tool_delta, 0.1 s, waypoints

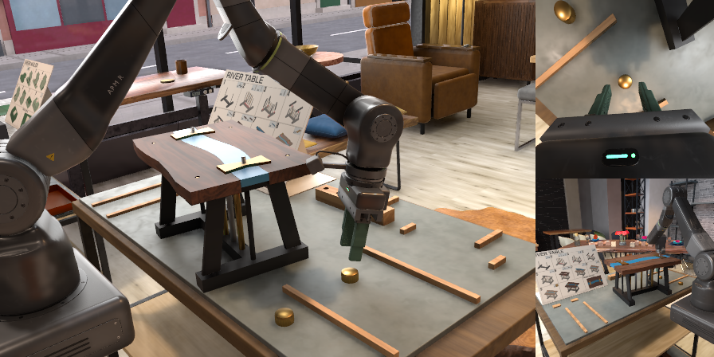R 112 455 851, -19 98 -3, -13 0 99, 46. Base. Camera 532, -3 35 94, 100 8 0

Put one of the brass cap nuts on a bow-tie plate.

R497500519500500500500 B500501500
